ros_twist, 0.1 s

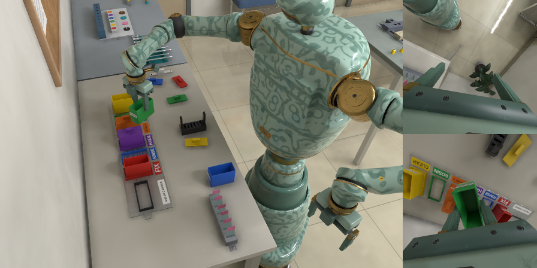R 485 -349 177, 0 1 -100, -38 92 1, 43. L 270 410 178, 1 -1 -100, 0 100 -1, 110. Base. Camera 822 631 1039, -37 -60 -71, -85 53 0

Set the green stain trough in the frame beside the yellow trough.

right_twist: {linear: {x: 0.049, y: -0.244, z: 0.018}, angular: {x: 0.00, y: 0.04, z: -1.10}}
right_gripper: {position: 0.040}
left_twist: {linear: {x: 0.000, y: 0.000, z: 0.000}, angular: {x: 0.00, y: 0.00, z: 0.00}}
left_gripper: {position: 0.110}
cmd_vel: {linear: {x: 0.000, y: 0.000}, angular: {z: 0.00}}
